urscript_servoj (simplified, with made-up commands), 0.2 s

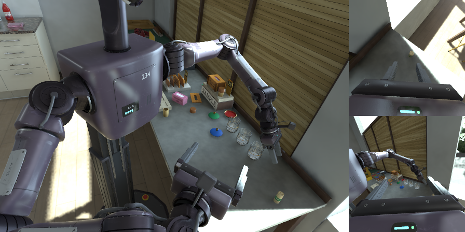R joints 53 48 -36 101 -60 49 -122, 464 -43 1326, -20 98 -7, 98 20 -6, 110. L joints 97 80 -120 100 -35 -12 -71, 545 421 1015, 53 -3 -84, 4 -100 5, 50. Torso joints 871. Base. Camera 581 -358 1691, -49 62 -61, 75 66 6
right: servoj([0.9203, 0.8337, -0.6227, 1.7591, -1.0406, 0.8538, -2.1320])
right: rq_move(0)
left: servoj([1.6957, 1.3878, -2.1010, 1.7507, -0.6130, -0.2012, -1.2414])
left: rq_move(138)
set_torso([0.871])
set_base([0.000, 0.000, 0.0000])

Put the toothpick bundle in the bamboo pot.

right: servoj([0.9190, 0.8345, -0.6211, 1.7612, -1.0401, 0.8543, -2.1312])
left: servoj([1.6064, 1.1468, -2.0919, 1.5540, -0.6427, -0.1939, -1.0529])
set_base([0.000, 0.000, 0.0002])
